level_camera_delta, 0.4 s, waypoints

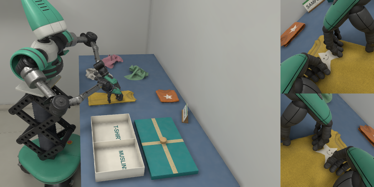R -124 971 1482, -5 99 10, 71 -4 70, 52, tips 15 13 124, 21 80 125, 4 80 125, -13 80 122, -28 82 110. L -147 972 1576, 1 99 -11, -96 4 26, 51, tips 15 -14 124, 21 -80 125, 4 -80 125, -12 -80 122, -27 -83 110. Base. Camera 990, 4 52 85, 100 -7 0

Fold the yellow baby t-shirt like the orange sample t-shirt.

R500502500500500500489t500506500i500495500m500495500r500495500l500496500 L500502500500500500490t500495500i500505500m500505500r500505500l500503500 B500500500
